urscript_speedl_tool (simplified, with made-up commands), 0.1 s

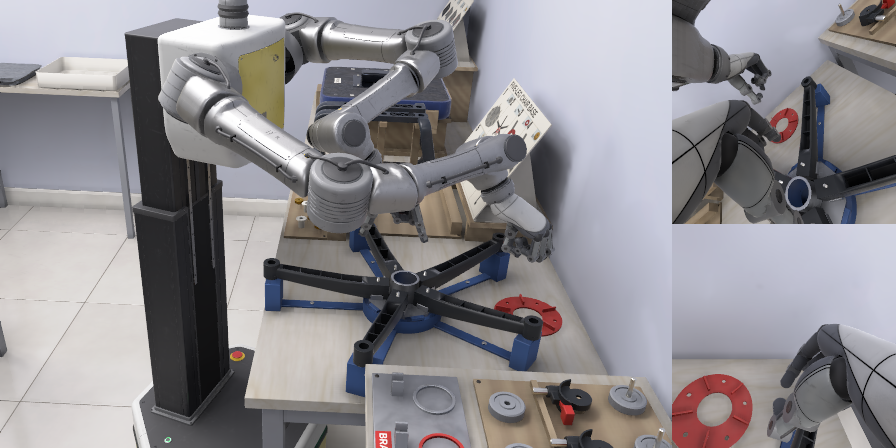R 404 659 1155, 8 99 14, 81 1 -59, 6, tips 17 35 122, 18 66 124, 7 47 80, -11 43 71. L 138 617 1159, 1 100 10, -100 0 7, 73, tips 9 10 133, 17 -111 135, 6 -47 80, -11 -44 72. Base. Camera 1620, 2 46 89, 100 -4 0

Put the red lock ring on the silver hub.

right: speedl(in_tool([0.006, 0.020, 0.185, -0.01, -0.03, -0.04]), a=5)
right: rq_move(241)
right: set_thumb([0.000, 0.000, 0.000])
right: set_index([0.000, 0.000, 0.000])
right: set_middle([0.000, 0.000, 0.000])
right: set_ring([0.000, 0.000, 0.000])
left: speedl(in_tool([0.000, 0.000, 0.000, 0.00, 0.00, 0.00]), a=5)
left: rq_move(76)
left: set_thumb([0.000, 0.000, 0.000])
left: set_index([0.000, 0.000, 0.000])
left: set_middle([0.000, 0.000, 0.000])
left: set_ring([0.000, 0.000, 0.000])
set_base([0.000, 0.000, 0.00])
